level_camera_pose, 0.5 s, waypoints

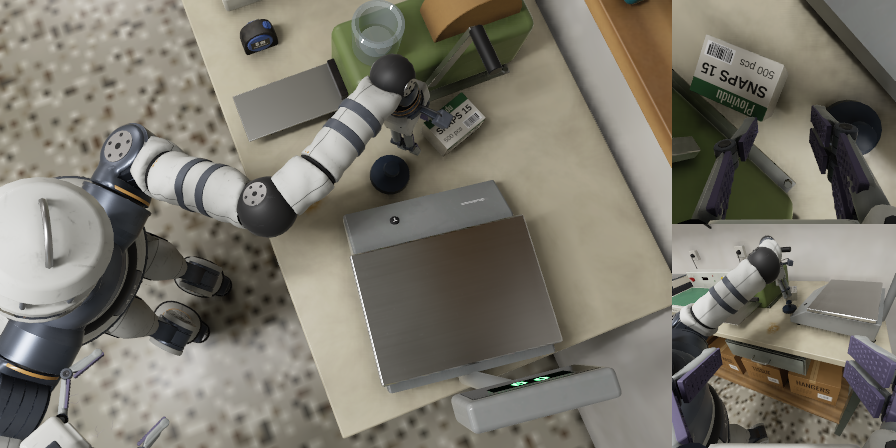R -283 835 -65, 64 35 68, 69 12 -71, 120. L 152 1025 385, 29 96 0, -45 13 -88, 56. Camera 1958, 0 98 20, 100 0 0
R429709234564535568569512429120 L538756346529596500455513412056

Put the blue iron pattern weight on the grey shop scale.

L535748345537593496459513410063
